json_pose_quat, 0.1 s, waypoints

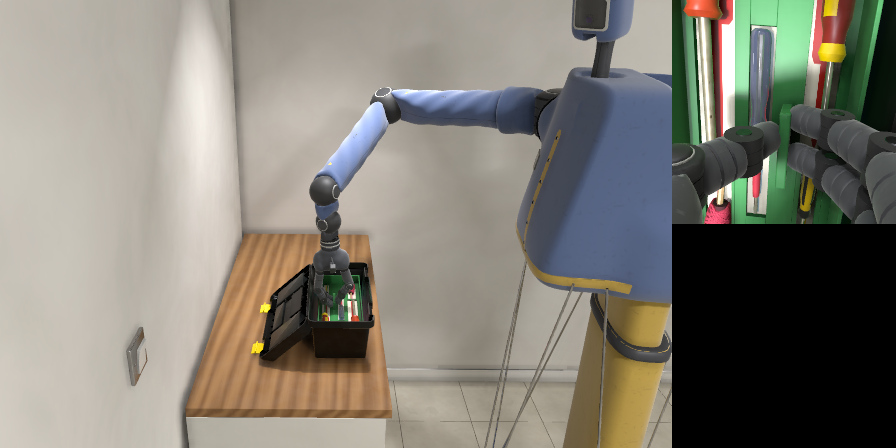R 689 -155 118, -8 2 -100, 99 15 -7, 2, tips 0 -12 176, 15 12 178, -15 12 177. Base. Camera 475 1442 1061, 12 -91 -39, -99 -14 1
{"arm": {"position": [0.689, -0.155, 0.118], "rotation": [0.035, -0.650, -0.759, 0.019], "gripper": 0.002, "thumb": [0.000, -0.012, 0.176], "index": [0.015, 0.012, 0.178], "middle": [-0.015, 0.012, 0.177]}, "base": [0.000, 0.000, 0.000]}

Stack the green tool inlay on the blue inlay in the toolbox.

{"arm": {"position": [0.688, -0.154, 0.119], "rotation": [0.037, -0.650, -0.759, 0.018], "gripper": 0.000, "thumb": [0.000, -0.006, 0.174], "index": [0.015, 0.006, 0.176], "middle": [-0.015, 0.007, 0.176]}, "base": [0.000, 0.000, -0.001]}
